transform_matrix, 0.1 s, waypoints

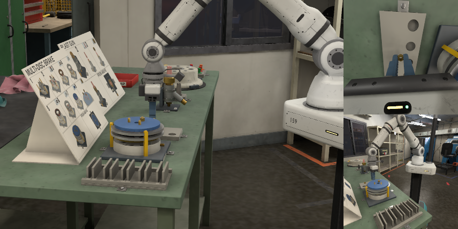R 517 -333 56, 0 -1 -100, 55 84 0, 12. Base. Camera 1468 1197 545, -54 -80 -25, -83 55 2
matrix: -0.836 0.549 0.004 0.517 0.549 0.836 -0.007 -0.333 -0.008 -0.004 -1.000 0.056; gripper: 0.012
base: 0.000 0.000 0.000

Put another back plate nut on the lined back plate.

matrix: -0.959 -0.285 0.006 0.577 -0.285 0.959 -0.010 -0.288 -0.003 -0.012 -1.000 0.109; gripper: 0.000
base: 0.000 0.000 0.001
